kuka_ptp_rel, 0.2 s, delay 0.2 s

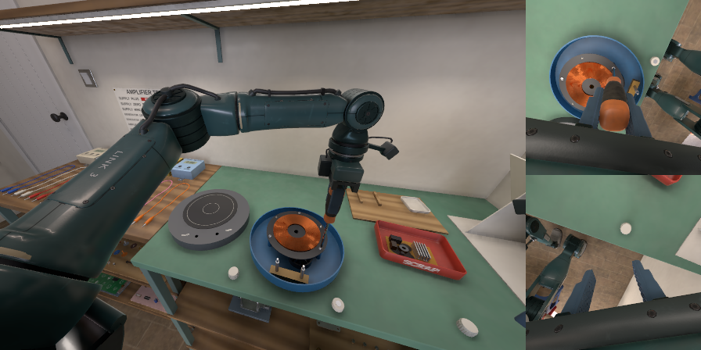R joints 94 72 -79 120 -81 103 10, 367 -310 175, -1 -1 -100, 64 -77 0, 54. L joints 110 10 -96 80 110 -92 -13, 467 -7 215, 0 1 -100, -99 -15 0, 29. Torso joints 329. Base. Camera 114 32 481, 80 30 -51, 35 -94 0

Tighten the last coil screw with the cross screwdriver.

R: PTP_REL {A1 -0.05, A2 0.06, A3 -0.03, A4 0.06, A5 -0.05, A6 -0.07, A7 -0.01}
L: PTP_REL {A1 2.39, A2 -0.54, A3 -3.51, A4 -0.11, A5 3.15, A6 2.39, A7 23.73}
L: GRIP(0.0)
